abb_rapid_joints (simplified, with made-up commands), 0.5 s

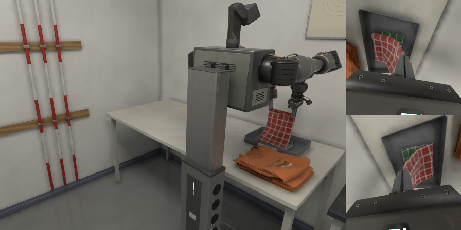R joints 95 9 -119 75 -56 3 67, 629 -100 230, 18 8 -98, -98 -2 -18, 4. L joints 96 5 -117 74 -59 4 72, 628 66 250, 19 -6 -98, 98 2 19, 2. Torso joints 903. Base. Camera -930 -744 736, 60 73 -32, 77 -63 1
T_ROB_R: MoveAbsJ [94.7,9.0,-119.1,75.3,-55.7,3.5,67.2], v10, fine, tool0;
T_ROB_R: g_MoveTo 3.9;
T_ROB_L: MoveAbsJ [96.0,5.0,-116.9,73.9,-58.9,3.8,72.3], v10, fine, tool0;
T_ROB_L: g_MoveTo 1.9;
Set_torso [903.2];
Set_base [0.0,0.0,0.0];

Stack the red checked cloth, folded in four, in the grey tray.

T_ROB_R: MoveAbsJ [88.8,3.9,-124.7,59.9,-46.9,3.6,60.3], v150, fine, tool0;
T_ROB_R: g_MoveTo 1.0;
T_ROB_L: MoveAbsJ [89.9,-0.2,-122.9,56.7,-50.7,4.6,64.2], v150, fine, tool0;
T_ROB_L: g_MoveTo 0.2;
Set_torso [905.0];
Set_base [0.1,0.0,0.0];
